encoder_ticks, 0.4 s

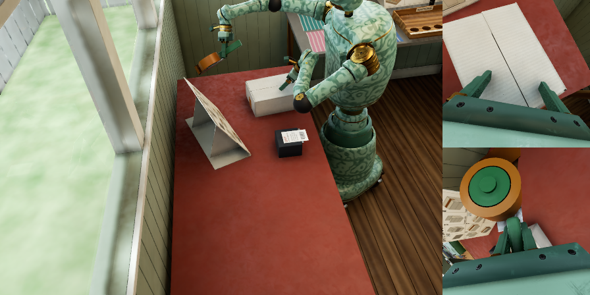R joints 107 31 -93 56 140 -88 70, 666 -191 243, 17 44 -88, -32 -83 -47, 22. L joints 73 16 -88 133 71 -117 115, 367 -38 120, 50 -32 -81, -54 -84 0, 100. Torso joints 292. Base. Camera 720 1659 1353, 2 -72 -70, -99 8 -11
3260,2398,985,2683,3646,1046,2841,22,2881,2228,1041,3558,2854,719,3354,100,292,0,0,2048

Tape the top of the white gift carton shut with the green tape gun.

3260,2407,1029,2671,3761,984,2948,12,2879,2228,1037,3553,2859,719,3352,100,292,0,0,2048
